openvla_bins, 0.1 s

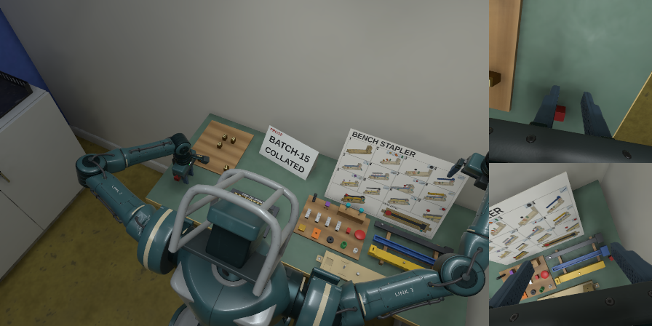R 650 59 975, 16 37 92, 82 47 -33, 110. L -225 57 1370, 1 59 80, -38 75 -55, 32. Base. Camera 1203, 1 -59 -81

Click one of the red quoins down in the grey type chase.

128 128 128 128 128 128 255 118 126 133 129 129 126 74 128 128 128
